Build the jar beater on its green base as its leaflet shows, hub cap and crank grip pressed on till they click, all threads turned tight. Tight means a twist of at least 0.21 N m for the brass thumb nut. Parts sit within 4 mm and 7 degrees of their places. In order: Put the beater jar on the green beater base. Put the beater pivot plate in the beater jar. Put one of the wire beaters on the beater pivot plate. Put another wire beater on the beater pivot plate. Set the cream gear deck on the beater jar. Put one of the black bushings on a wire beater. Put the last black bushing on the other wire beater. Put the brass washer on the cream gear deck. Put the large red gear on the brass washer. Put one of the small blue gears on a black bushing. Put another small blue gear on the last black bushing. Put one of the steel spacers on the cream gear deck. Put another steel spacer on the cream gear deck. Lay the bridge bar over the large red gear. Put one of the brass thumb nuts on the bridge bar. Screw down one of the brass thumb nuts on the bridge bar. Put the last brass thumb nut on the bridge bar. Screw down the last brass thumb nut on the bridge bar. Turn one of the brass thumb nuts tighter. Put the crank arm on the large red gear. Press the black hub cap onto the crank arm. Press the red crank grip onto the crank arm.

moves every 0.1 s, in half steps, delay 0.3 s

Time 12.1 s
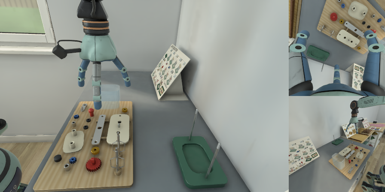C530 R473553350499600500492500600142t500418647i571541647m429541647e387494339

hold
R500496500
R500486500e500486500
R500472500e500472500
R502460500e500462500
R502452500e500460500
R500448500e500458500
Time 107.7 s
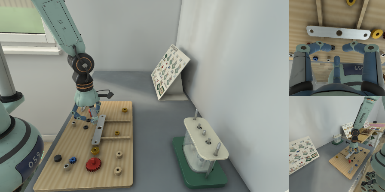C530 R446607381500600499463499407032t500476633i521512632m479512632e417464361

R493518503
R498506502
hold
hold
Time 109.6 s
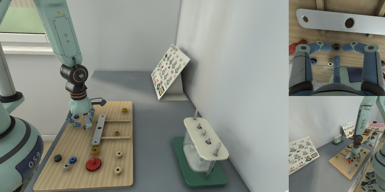C530 R439618383500600500464500407032t500476633i521512632m479512632e424470370

R500508500
R500508500
R500508500
R500508500
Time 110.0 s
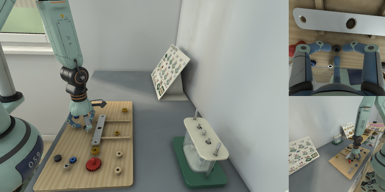C530 R439620383500600500464500407032t500476633i521512632m479512632e426471371

R502508500500500502500
R500500500500500500500
Rm500500501
hold
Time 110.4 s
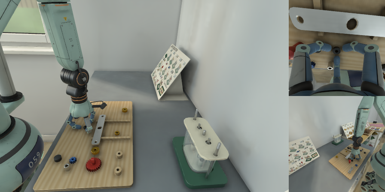C530 R439621383500600500464500407032t500476633i521512632m479512632e428473372

hold
hold
hold
Rt500501500m501499500
R502500500t500505500i496498500m504498500
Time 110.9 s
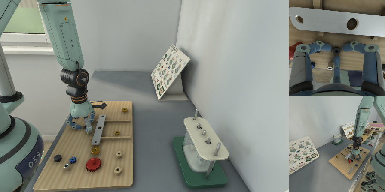C530 R439621383500600500464500407032t500476633i521512632m479512632e428473372

hold
Rt500504500i496498500m504498500
Rt500503500i496497500m504498500
R500502500t500503500i496497500m504498500
Rt500503500m504498500
R500502500t500501500i496498500m504498500
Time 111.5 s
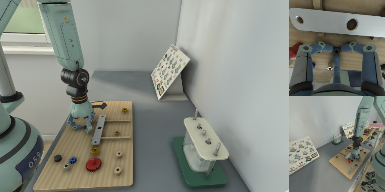C530 R439621383500600500464500407024t500481632i518511632m482510632e428473372

Rt500501499i497499499m502498499
Rt500505496i492495494m508495494
R500502500t500510493i487492490m513492490
R500500500t500511493i486492489m514492489
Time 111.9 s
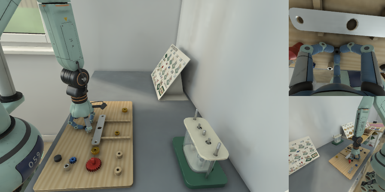C530 R439621383500600500464500407018t500483633i515508632m486508632e428473372

Rt500510494
hold
hold
R507474495
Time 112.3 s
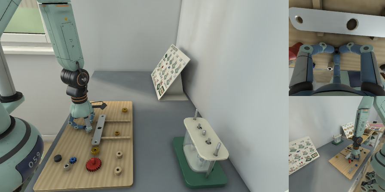C530 R439621383500600500464500407016t500484631i514508631m487508631e428473372

R516448489
R536442470
R560450454498502500500
R576456445
R582462443
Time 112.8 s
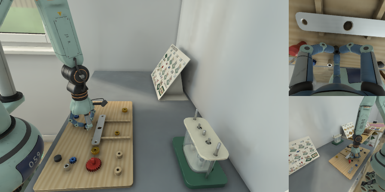C530 R441616382500600500464500407015t500484631i513508631m487508631e424469368

R587466441498502500500
R588468446
R589468452498502500500
R592470457
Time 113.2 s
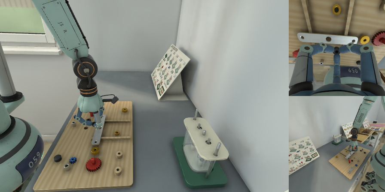C530 R456606371500600500463500407015t500484632i513508631m487508631e420465357

R595470459498502500500
R597468464
R598468468
R597470472498502498500
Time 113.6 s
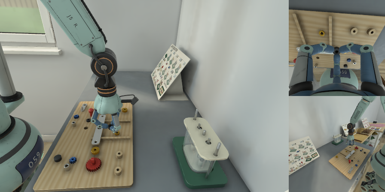C530 R475599360499600500462500408015t500484632i513508631m487508631e424466351

R601468475
R598468478500502498500
R598470478
R600470478498502500500
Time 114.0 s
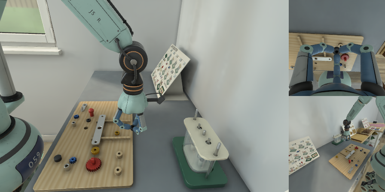C530 R497592352500600500460500408015t500484632i513508631m487508631e432471348

R600470478498502500500
R598470478500502498500
R600470478
R602472479500502498500
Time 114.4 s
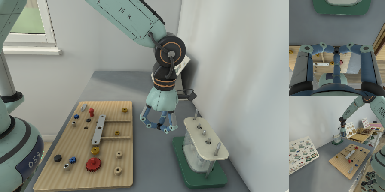C530 R519585347499600500459499409015t500484632i513508631m487508631e443479346

R596478480
R583486481
R555504488
R532518494498502498500
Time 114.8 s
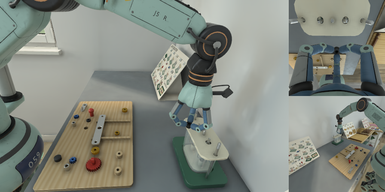C530 R541578342499600500458500409015t500484632i513508631m487508631e456494343

R515514497
hold
hold
hold
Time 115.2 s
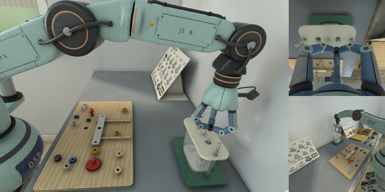C530 R554578339500600500457500410015t500484632i513508631m487508631e467513342

Ri487492491
hold
hold
R500502500
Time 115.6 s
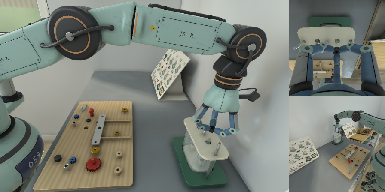C530 R554579339500600499457500410015t500484632i513508631m487508631e467514342

R500506500
R500510500
R500510498502500500500
R500510498
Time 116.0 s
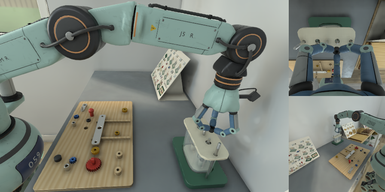C530 R554579339500600499457500410015t500484632i513507632m487508631e467513342

R500510498
R500512498
R500512498500500502500
R500512498
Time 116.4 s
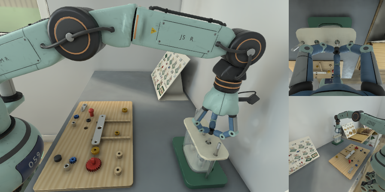C530 R554581338500600500457500410015t500484632i513507632m487508631e467514341

R500510498
R500508500
R500508500
R500508500
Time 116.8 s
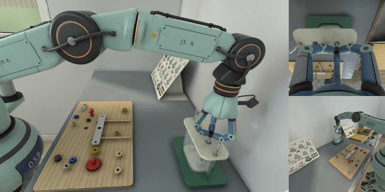C530 R554584338499600500457500410015t500484632i513507632m487508631e468516341

R502508500
R502508500
R500508500
R500508500
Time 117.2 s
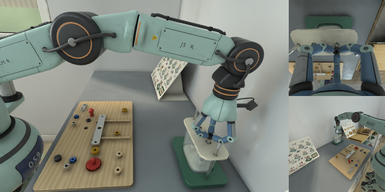C530 R554586338499600500457500410015t500484632i513507632m487508631e468516341

R500508500
R500510502
R500510502
R502510500
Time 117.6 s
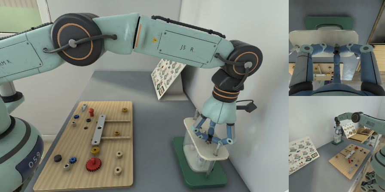C530 R554588338499600500457500410015t500484632i513507632m487508631e468517341

R502510500
R500512500
R500510500
R500508500
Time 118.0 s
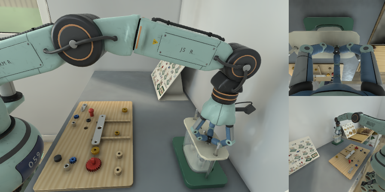C530 R555589338500600500457500410015t500484632i513507631m487508631e468517341

R500510500
hold
hold
Rt500508495i490493493m510493492
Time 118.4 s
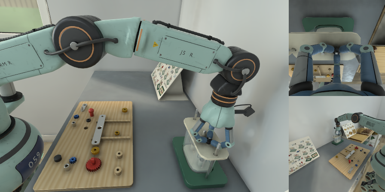C530 R555591338499600500457500410015t500484632i513507631m487508631e469518341

R500498500t500503499i496498498m504498498
Rt500499500i501500500m499501500
Rt500497500i503502500m497502500
Rt500494500i505503500m495503500
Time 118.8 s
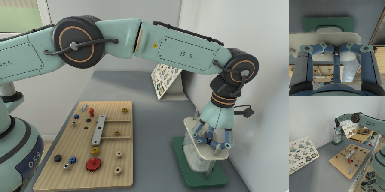C530 R555592338499600500457500410015t500483632i513507631m487508631e469518341

Rt500493500i507504500m493504500
Rt500495500i505503501m495503501
hold
hold
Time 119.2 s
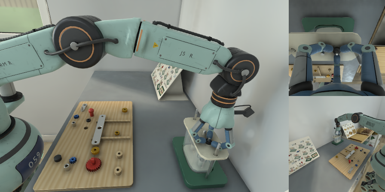C530 R555592338499600500457500410023t500479632i516509631m484510632e469518341

hold
R500498500
R500496500
hold
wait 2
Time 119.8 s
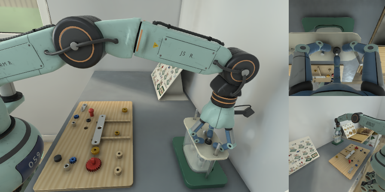C530 R555592338499600500457500410032t500475632i520511632m480512632e469518341

R496472501502494500500
R489446506502488500500
R469448514500480500500
R446464526500472500500
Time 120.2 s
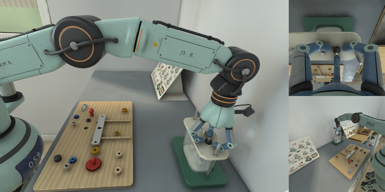C530 R554591338499600500457500410032t500475632i520511632m480512632e468518341

R426480535500468500500
R412498542500464500500
R408510543500462500500
R408518543500462502500
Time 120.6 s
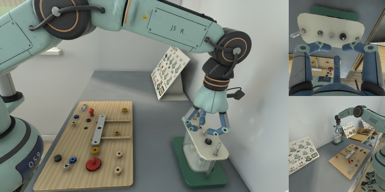C530 R546581343500600501474501404032t500475632i520511632m480512632e462504343

R410524544500462502500
R408526543500462500500
R408526543500462500500
R410524544500462502500
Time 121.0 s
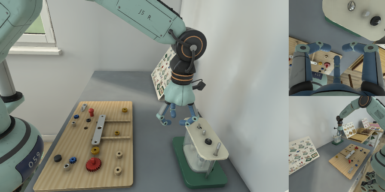C530 R526583352500600500502500400032t500475632i520511632m480512632e449485347

R412524542500464502500
R412526542500464502500
R410526542502462502500
R410526544502462500500
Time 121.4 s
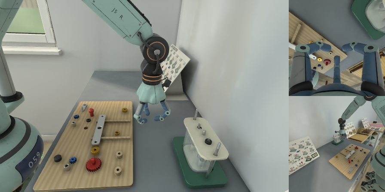C530 R506589362500600500531500405032t500475632i520511632m480512632e438475352

R410524544500462500500
R410524542500462502500
R408526543502462502500
R410526544502462500500
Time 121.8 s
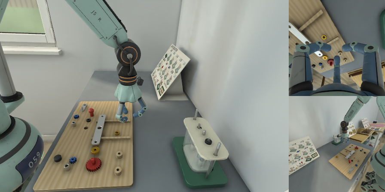C530 R486595372501600500557500418032t500475632i520511632m480512632e429469355

R410526542500462500500
R410526544500462502500
R410528544502462502500
R415528541502464500500
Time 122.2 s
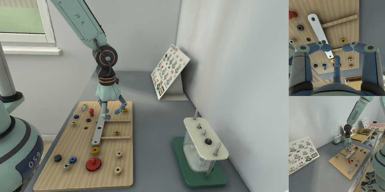C530 R467600382501600500578500438032t500475632i520511632m480512632e422466359

R419530539502466500500
R428530535502470502500
R453532523500478502500
R475532514500486500500
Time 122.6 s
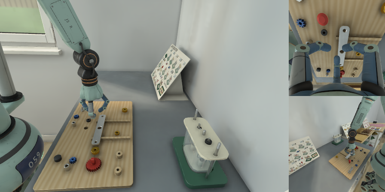C530 R447606391501600500593500463032t500475632i520511632m480512632e418465365

R491520504
hold
hold
R500500500
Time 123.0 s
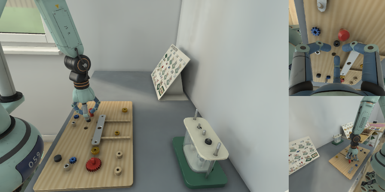C530 R438613396500600500597500477032t500475632i520511632m480512632e418468373

hold
hold
hold
R500502500
R500506502
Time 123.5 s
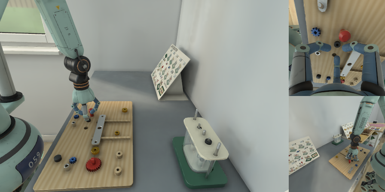C530 R438613396500600500597500477032t500475632i520511632m480512632e419468373

R500510502
R500510500
R500510500
R502508500
R502508500
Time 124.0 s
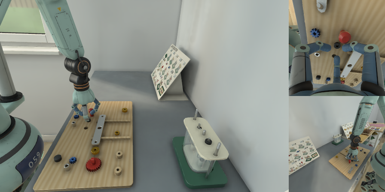C530 R438615396500600500597500477032t500475632i520511632m480512632e420469374

R500510500
R500510500
R500510500
R500510502
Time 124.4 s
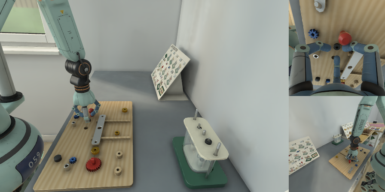C530 R438617396500600500597500477032t500475632i520511632m480512632e421470376

R500508502
R500508500
R500510500
R500510500
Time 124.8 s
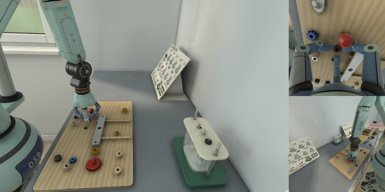C530 R438619396500600500597500477032t500475632i520511632m480512632e423472377

R500508500
R500508500
R500510500
R500500500
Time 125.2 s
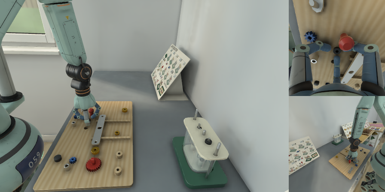C530 R438621396500600500597500477032t500475632i520511632m480512632e425473379

Rt500500501
hold
hold
hold
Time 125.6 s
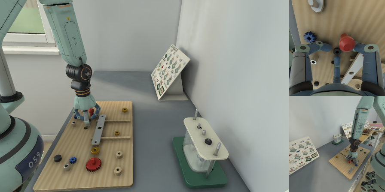C530 R438621396500600500597500477032t500476632i521512632m479512632e425474379

hold
Rt500503500i498499500m501499500
Rt500505500i496498500m504497500
hold
R502502500t500504500i496498500
Rt500503500i496498500m504498500
Ri496498500
Rt500503501i496498501m504498501
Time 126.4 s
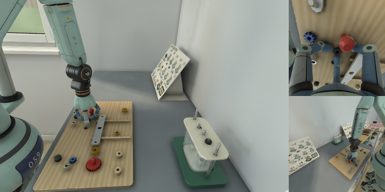C530 R438621396500600500597500477025t500480632i518510632m482510632e425474379

Rt500503500i500500501m499500500
Rt500502499i496498498m504498498
R500502500t500506495i490494492m510495493
Rt500509493i485491488m516491489
Rt500509493m515492489
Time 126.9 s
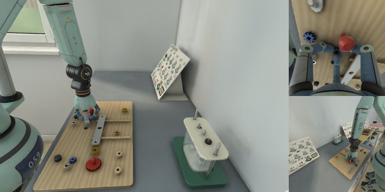C530 R438621396500600500597500477018t500483633i514508633m485508633e425474379

hold
Rm514492490
hold
hold
